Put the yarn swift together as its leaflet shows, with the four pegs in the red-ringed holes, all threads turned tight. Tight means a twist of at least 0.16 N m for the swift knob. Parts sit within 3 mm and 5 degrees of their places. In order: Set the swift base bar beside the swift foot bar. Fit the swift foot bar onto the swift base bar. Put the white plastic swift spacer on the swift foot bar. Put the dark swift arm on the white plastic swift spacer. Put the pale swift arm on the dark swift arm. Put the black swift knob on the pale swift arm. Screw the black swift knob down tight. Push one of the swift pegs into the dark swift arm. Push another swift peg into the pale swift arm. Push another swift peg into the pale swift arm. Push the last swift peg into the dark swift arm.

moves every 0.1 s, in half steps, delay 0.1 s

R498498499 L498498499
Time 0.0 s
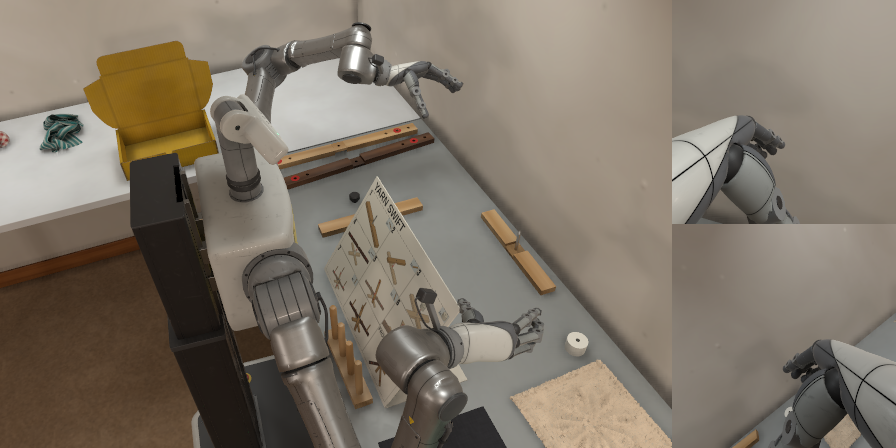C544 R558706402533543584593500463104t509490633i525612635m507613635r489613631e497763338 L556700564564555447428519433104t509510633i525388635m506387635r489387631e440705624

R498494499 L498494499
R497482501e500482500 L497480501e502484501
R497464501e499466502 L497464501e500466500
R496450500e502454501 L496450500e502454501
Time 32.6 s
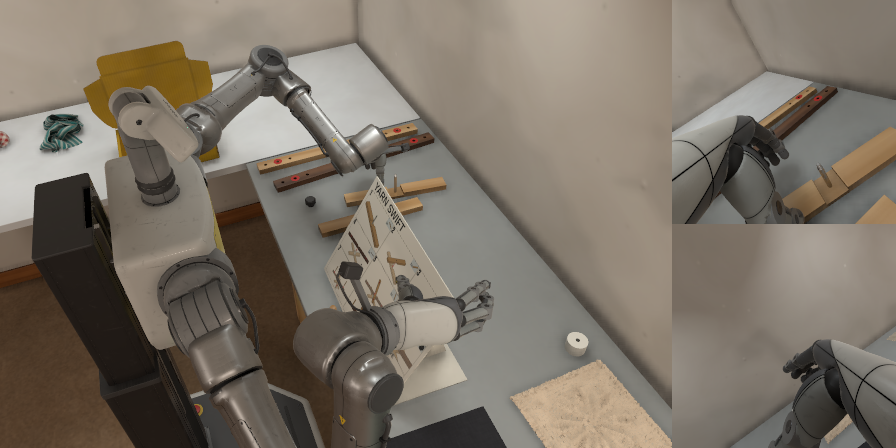C544 R529671387527542586595500470104t509490633i525612635m507613635r489613631e481727314 L518759570513599506507505400064t512490634i524409636m506409635r489408632e443685591

L500478493501536505500
L500488493500538504500
L500494493501538503500
L498496492501536503500
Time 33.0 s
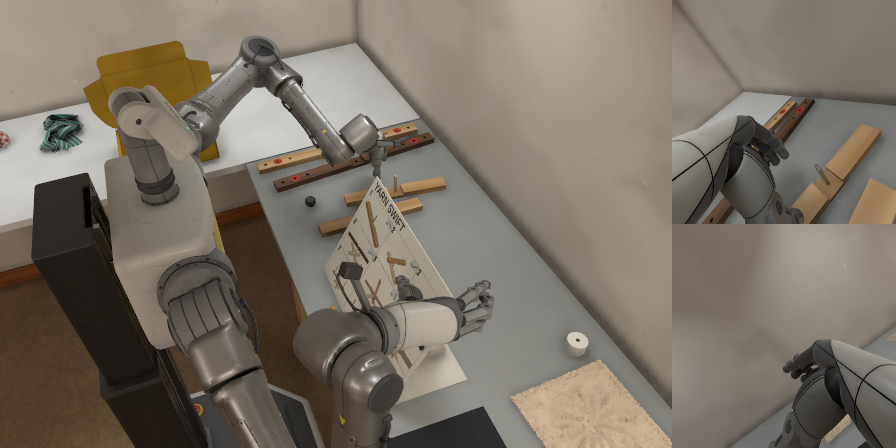C544 R530671388527543586595500470104t509490633i525612635m507613635r489613631e481727314 L518755568511599504479506402064t512490634i524409636m506409635r489408632e438682593

L500496493501536503500
L501496491501538503500e477486507
L499496490501538503500
L498496492501538503500
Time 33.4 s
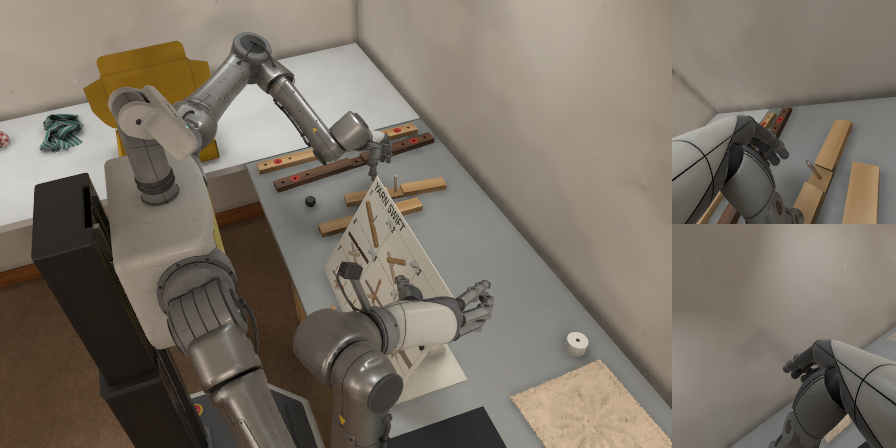C544 R529671388527543586595500470104t509490633i525612635m507613635r489613631e481727314 L519754566509600502453506412064t512490634i524409636m506409635r489408632e433679595

L500496493501538503500
L500496493499536502500
L498496492499536502500
L498496492500538500500
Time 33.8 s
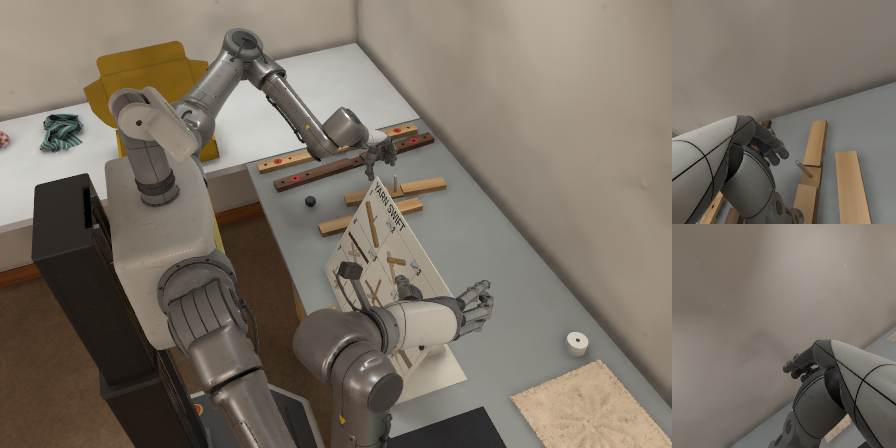C544 R529671388527543586595500470104t509490633i525612635m507613635r489613631e481727314 L519754564507600501430505429064t512490634i524409636m506409635r489408632e427678596

L500496493500538500500
L500496493497536501500e476486505
L500496493497536501500
L501494491498538499500
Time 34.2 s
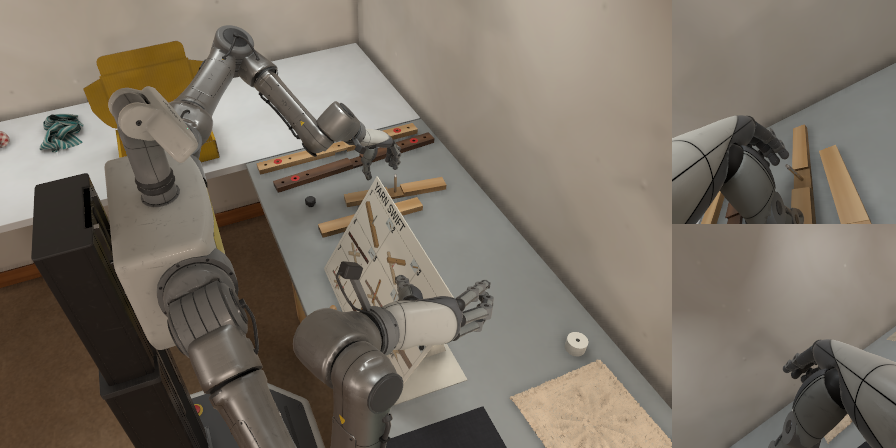C544 R529670388527543586595500470104t509490633i525612635m507613635r489613631e481727314 L519753562506600499413504451064t512490634i524409636m506409635r489408632e422675597

L500496493498538499500
L500496493497536501500
L498496492497536501500
L500496493497538501500
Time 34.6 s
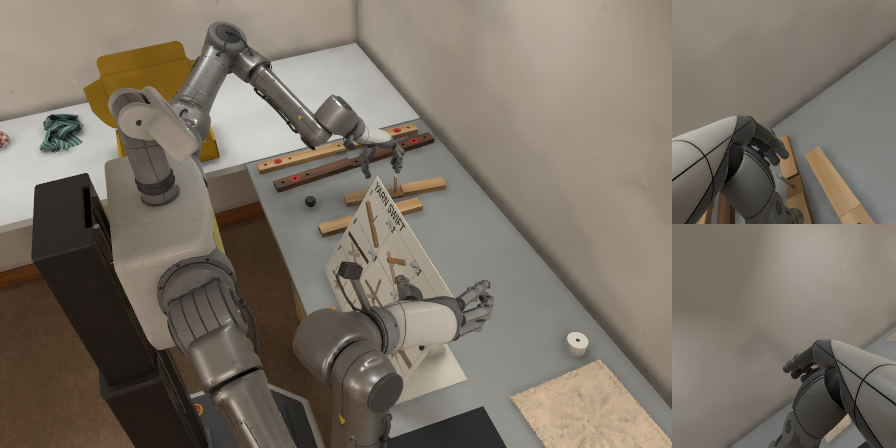C544 R529671388527543586595500470104t509490633i525612635m507613635r489613631e481727314 L519753560505600497403504477064t512490634i524409636m506409635r489408632e418673598

L500496493498538499500
L501494491498538499500e502478497
L500496493497536501500e511472493
L500494493497536501500
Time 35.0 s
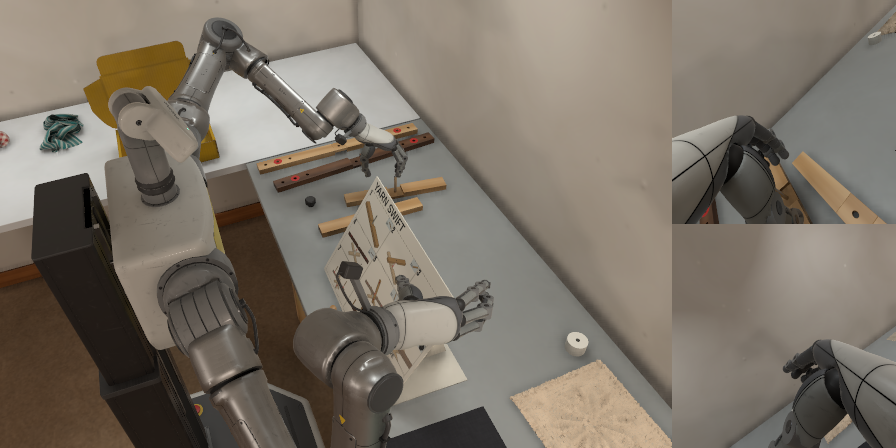C544 R529670388527543586595500470104t509490633i525612635m507613635r489613631e481727314 L520752558503600495400504506064t512490634i524409636m506409635r489408632e418669597

L498496492497536501500
L501494491497538501500
L501496491499538502500
L500496493499538502500
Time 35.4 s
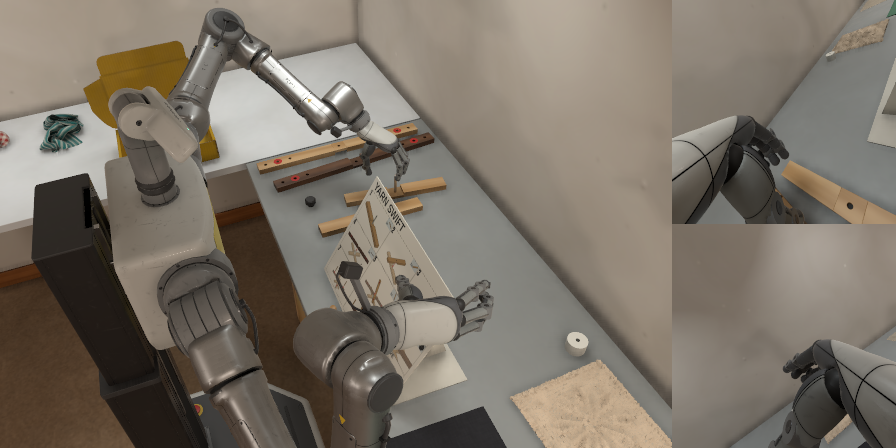C544 R529670388527543586595500470104t509490633i525612635m507613635r489613631e481727314 L520751557501600492406504533064t512489634i524409636m506409635r489408632e422661595

L500496493499538502500
L500494488499538502500
L498494487499538502500
L497498489497538501500
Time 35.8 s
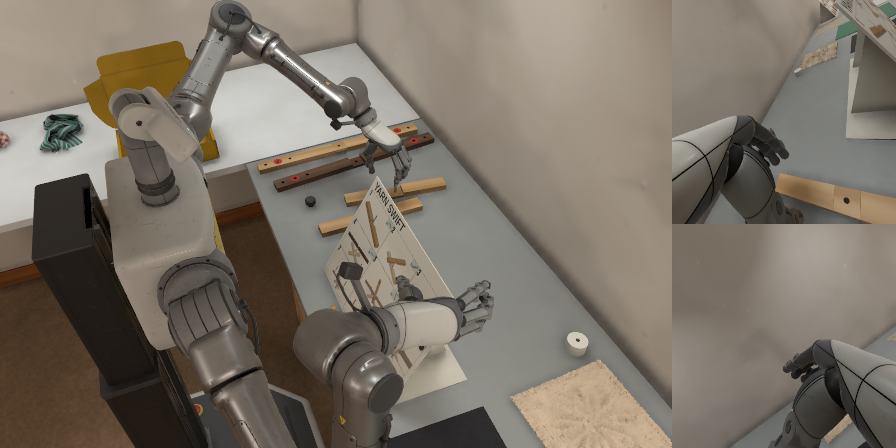C544 R530671388527543586595500470104t509490633i525612635m507613635r489613631e481727314 L520751555498600492418504558064t512490634i524409636m506409635r489408632e427661594

L499500490497538501500
L499502490497538501500
L499508490499538502500
L499514490499538502500
